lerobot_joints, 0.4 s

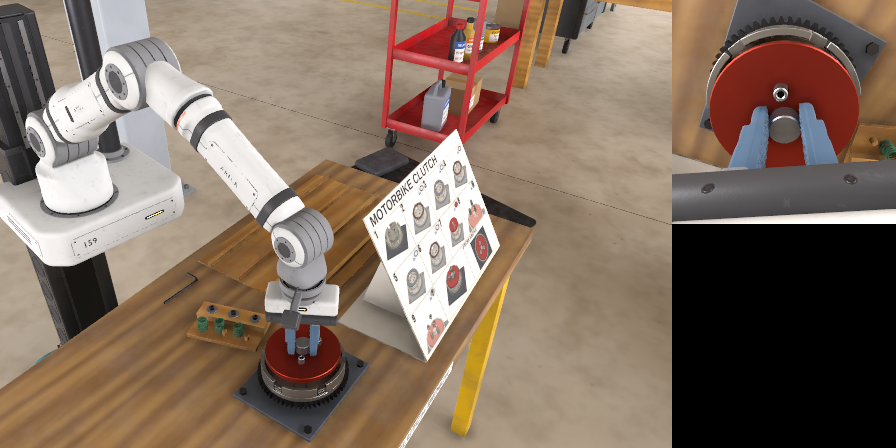R joints -4 52 68 0 60 53, 734 53 96, -1 0 -100, -76 -66 1, 25. Torso joints 491. Base. Camera 1215 -395 803, -56 60 -57, 72 69 3
{"j1.pos": -4.4, "j2.pos": 52.4, "j3.pos": 68.2, "j4.pos": 0.1, "j5.pos": 59.9, "j6.pos": 53.4, "grip.pos": 23, "t1.pos": 491.4, "forward.pos": 0.0, "left.pos": 0.0, "turn_left.pos": 0.0}

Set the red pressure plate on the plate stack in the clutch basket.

{"j1.pos": -4.5, "j2.pos": 53.2, "j3.pos": 68.3, "j4.pos": 0.2, "j5.pos": 58.9, "j6.pos": 53.4, "grip.pos": 15, "t1.pos": 491.5, "forward.pos": -0.1, "left.pos": 0.0, "turn_left.pos": 0.0}
